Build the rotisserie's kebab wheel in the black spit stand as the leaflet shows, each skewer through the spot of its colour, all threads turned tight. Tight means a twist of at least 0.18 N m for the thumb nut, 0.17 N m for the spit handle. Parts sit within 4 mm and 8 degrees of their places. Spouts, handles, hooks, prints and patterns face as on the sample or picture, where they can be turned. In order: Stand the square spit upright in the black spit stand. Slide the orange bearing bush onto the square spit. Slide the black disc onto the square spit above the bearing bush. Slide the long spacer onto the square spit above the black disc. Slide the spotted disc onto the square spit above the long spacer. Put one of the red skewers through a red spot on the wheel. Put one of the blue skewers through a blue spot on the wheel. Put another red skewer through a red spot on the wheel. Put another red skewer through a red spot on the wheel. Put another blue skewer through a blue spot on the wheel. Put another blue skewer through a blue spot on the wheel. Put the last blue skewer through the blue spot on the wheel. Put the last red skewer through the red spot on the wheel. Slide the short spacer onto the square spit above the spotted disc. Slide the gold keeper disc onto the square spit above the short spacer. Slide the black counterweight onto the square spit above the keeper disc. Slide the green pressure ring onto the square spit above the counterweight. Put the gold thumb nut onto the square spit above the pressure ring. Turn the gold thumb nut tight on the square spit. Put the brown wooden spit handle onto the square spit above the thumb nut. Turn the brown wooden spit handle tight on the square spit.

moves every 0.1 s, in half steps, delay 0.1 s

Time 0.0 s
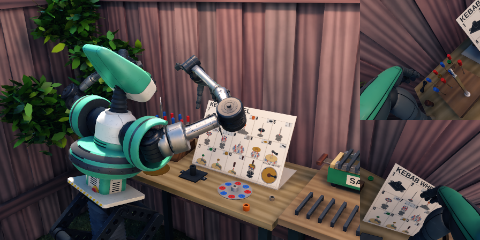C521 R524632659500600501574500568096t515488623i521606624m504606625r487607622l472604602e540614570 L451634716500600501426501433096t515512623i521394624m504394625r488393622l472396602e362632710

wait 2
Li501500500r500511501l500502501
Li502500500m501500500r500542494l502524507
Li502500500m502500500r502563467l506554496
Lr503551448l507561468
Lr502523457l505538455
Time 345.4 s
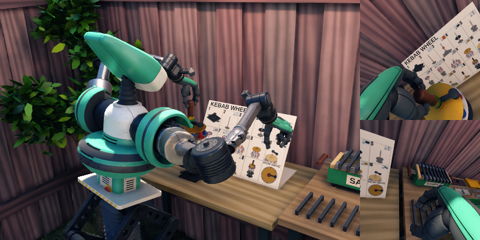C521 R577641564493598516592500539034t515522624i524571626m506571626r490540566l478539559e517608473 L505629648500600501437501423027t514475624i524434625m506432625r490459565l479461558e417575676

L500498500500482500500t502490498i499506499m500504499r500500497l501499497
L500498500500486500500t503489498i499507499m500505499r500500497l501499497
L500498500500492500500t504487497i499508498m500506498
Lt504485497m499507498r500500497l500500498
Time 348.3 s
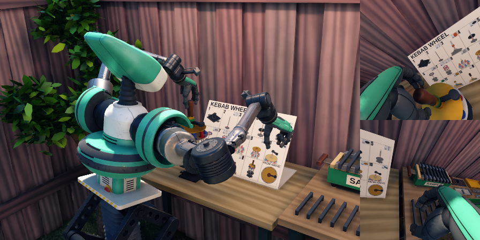C521 R577641564493598516592500539034t515522624i524571626m506571626r490540566l478539559e517609473 L504629648500600501449501414048t515485624i524422626m506422625r490460566l478460559e420572673

L489442500
L471434502l501501501
L445436502e445494498
L415442504e429510511
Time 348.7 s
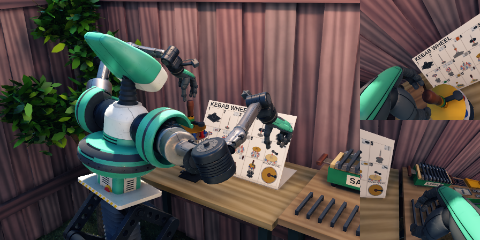C521 R577641564493598516592500539034t515522624i524571626m506571626r490540566l478539559e517609473 L501617648501600501449501414048t515485624i524422626m506422625r490459566l479461560e413571672

L409454503499500502500e432524521
L423466505
L454480503
L480490501
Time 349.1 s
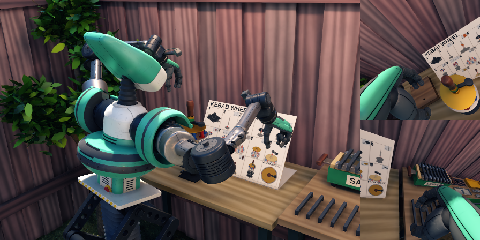C521 R577641564493598516592500539034t515522624i524571626m506571626r490540566l478539559e517608473 L484608649501600501449501414048t515485624i524422626m506422625r490460566l479461560e401575675

hold
hold
hold
L500500500
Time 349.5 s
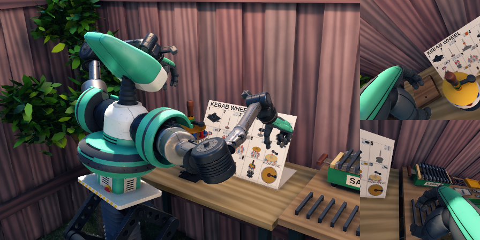C521 R577641564493598516592500539034t515522624i524571626m506571626r490540566l478539559e517609473 L483608649500600501449500414048t515485624i524422626m506422625r490459566l479461560e401575675

hold
hold
hold
hold
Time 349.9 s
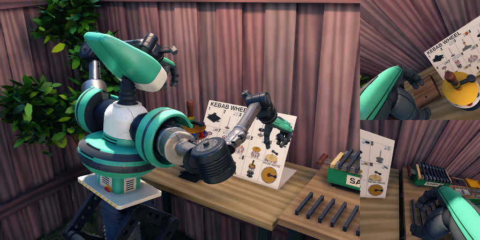C521 R577641564493598516592500539034t515522624i524571626m506571626r490540566l478539559e517609473 L483608649500600501449500414048t515485624i524422626m506422625r490459566l479461560e401575675

hold
hold
hold
hold
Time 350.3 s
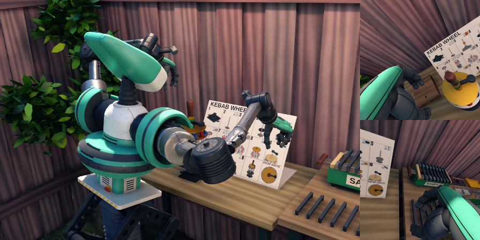C521 R577641564493598516592500539034t515522624i524571626m506571626r490540566l478539559e517609473 L483608649500600501449500414048t515485624i524422626m506422625r490459566l479461560e401575675

done
